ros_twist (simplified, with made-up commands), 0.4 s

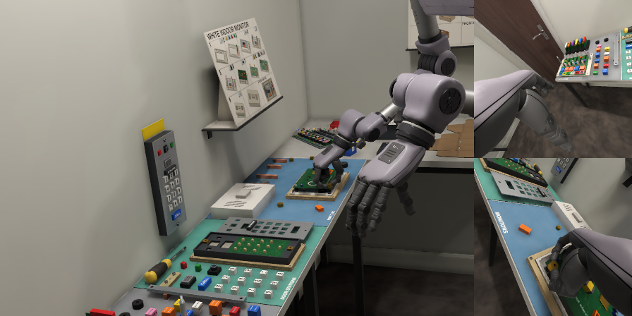R 286 -321 30, 0 1 -100, 98 -20 0, 3, tips 10 33 108, 22 58 110, 5 45 63, -12 43 56, -28 40 51. L 592 425 283, 0 0 -100, -100 0 0, 96, tips 15 12 123, 26 -105 124, 5 -106 125, -16 -106 122, -40 -102 103. Base. Camera 1113 1197 706, -31 -90 -30, -93 36 -11

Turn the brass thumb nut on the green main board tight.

right_twist: {linear: {x: -0.002, y: 0.000, z: -0.001}, angular: {x: -0.02, y: 0.00, z: 0.88}}
right_gripper: {position: 0.004}
right_thumb: {thumb_x: -0.023, thumb_y: -0.040, thumb_z: 0.020}
right_index: {index_x: 0.002, index_y: 0.037, index_z: 0.023}
right_middle: {middle_x: 0.000, middle_y: 0.000, middle_z: 0.000}
right_ring: {ring_x: 0.000, ring_y: 0.000, ring_z: 0.000}
right_little: {little_x: 0.000, little_y: 0.000, little_z: 0.000}
left_twist: {linear: {x: 0.000, y: 0.000, z: 0.000}, angular: {x: 0.00, y: 0.00, z: 0.00}}
left_gripper: {position: 0.096}
left_thumb: {thumb_x: 0.000, thumb_y: 0.000, thumb_z: 0.000}
left_index: {index_x: 0.000, index_y: 0.000, index_z: 0.000}
left_middle: {middle_x: 0.000, middle_y: 0.000, middle_z: 0.000}
left_ring: {ring_x: 0.000, ring_y: 0.000, ring_z: 0.000}
left_little: {little_x: 0.000, little_y: 0.000, little_z: 0.000}
cmd_vel: {linear: {x: 0.000, y: 0.000}, angular: {z: 0.000}}
